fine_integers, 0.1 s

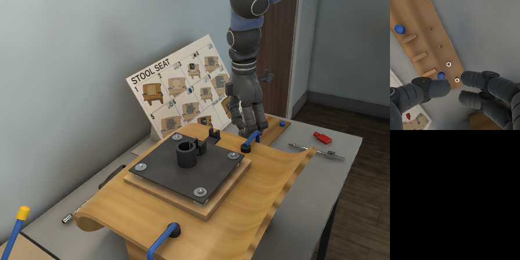R 281 -810 119, -1 2 -100, -9 100 2, 12, tips 0 -18 159, 15 17 160, -15 16 160. Base. Camera 601 -107 625, -21 -81 -54, -95 29 -7
28080,-81029,11888,1393,-31287,-269,1168,0,-1773,15859,1517,1657,15987,-1517,1632,16013,0,0,0

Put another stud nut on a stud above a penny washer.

27247,-82184,8113,3572,-31113,-144,1123,0,-1809,15840,1517,1598,15996,-1517,1657,16039,4,1,4
